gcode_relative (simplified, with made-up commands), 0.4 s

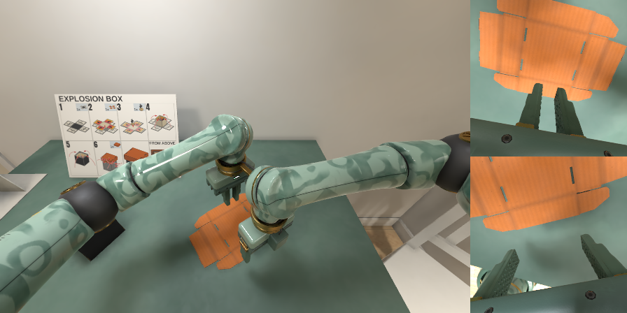R 364 -67 874, 0 0 -100, 54 -84 0, 84. L 479 7 904, -1 1 -100, -54 84 1, 18. Base. Camera 172 -1 1326, 75 -1 -66, -1 -100 0

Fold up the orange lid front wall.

T1 G91 G1 X1.3 Y-0.2 Z-41.1 A-0.7 B1.2 C0.2 S39.8
T2 G91 G1 X1.7 Y-0.1 Z-68.6 A-0.5 B0.1 C0.9 S46.8
